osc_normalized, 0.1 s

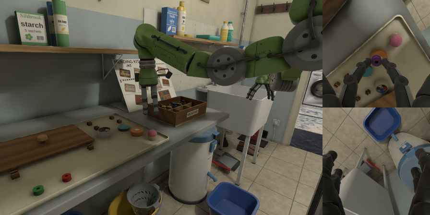R 292 -584 62, 0 0 -100, 68 73 0, 126, tips 18 -74 147, 18 74 147, -18 74 147, -18 -74 147. L 487 221 112, -6 -5 -100, -74 67 1, 126, tips 18 103 129, 18 -103 128, -18 -16 154, -18 18 155. Base. Camera 7 698 331, 63 -71 -31, -74 -67 5

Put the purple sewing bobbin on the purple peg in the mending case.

[0.000, 0.000, 0.000, 0.000, 0.000, 0.000, -1.00, 0.000, 0.000, 0.000, 0.000, 0.000, 0.000, 0.000, 0.000, 0.000, 0.000, 0.000, 0.000, 0.039, -0.142, -0.004, 0.000, -0.004, 0.030, -1.00, 0.000, 0.000, 0.000, 0.000, 0.000, 0.000, 0.000, 0.000, 0.000, 0.000, 0.000, 0.000, 0.000, 0.000, 0.000]
